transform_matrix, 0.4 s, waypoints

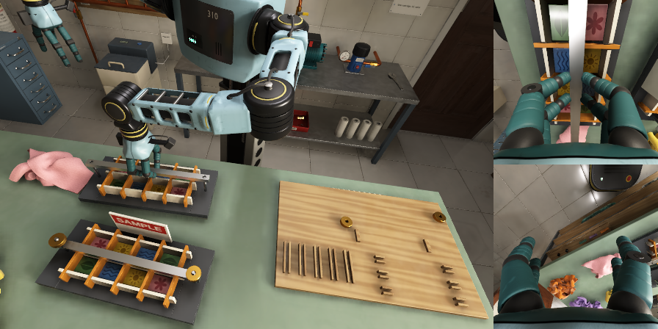R 383 -361 1096, 0 0 -100, 0 100 0, 112, tips 19 -66 131, 19 66 131, -19 66 131, -19 -66 131. L 451 77 942, -1 0 -100, 86 52 -1, 11, tips 19 14 130, 19 -13 131, -19 -14 131, -19 14 130. Base. Camera 677 536 1500, -56 -35 -75, -60 80 7
right matrix: -1.000 0.001 -0.002 0.383 0.001 1.000 0.001 -0.361 0.002 0.001 -1.000 1.096; gripper: 0.112; thumb: 0.019 -0.066 0.131; index: 0.019 0.066 0.131; middle: -0.019 0.066 0.131; ring: -0.019 -0.066 0.131
left matrix: -0.517 0.856 -0.012 0.451 0.856 0.517 -0.003 0.077 0.004 -0.012 -1.000 0.942; gripper: 0.011; thumb: 0.019 0.014 0.130; index: 0.019 -0.013 0.131; middle: -0.019 -0.014 0.131; ring: -0.019 0.014 0.130
base: 0.000 0.000 0.000

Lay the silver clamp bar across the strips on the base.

right matrix: -1.000 0.000 -0.002 0.383 0.000 1.000 0.000 -0.361 0.002 0.000 -1.000 1.096
left matrix: -0.517 0.856 -0.012 0.451 0.856 0.517 -0.003 0.077 0.003 -0.012 -1.000 0.921; gripper: 0.000; thumb: 0.019 -0.008 0.119; index: 0.019 0.024 0.106; middle: -0.019 0.020 0.108; ring: -0.019 -0.021 0.108
